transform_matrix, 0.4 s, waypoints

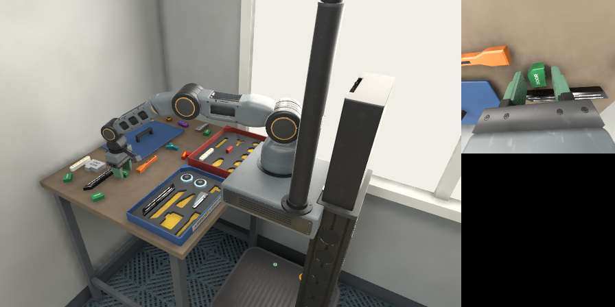R 651 176 843, 0 0 -100, -16 99 0, 46. Base. Camera -226 857 1606, 41 -73 -55, -87 -50 1
matrix: -0.988 -0.155 -0.002 0.651 -0.155 0.988 0.000 0.176 0.002 0.000 -1.000 0.843; gripper: 0.046
base: 0.000 0.000 0.000

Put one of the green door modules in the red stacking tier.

gripper: 0.000
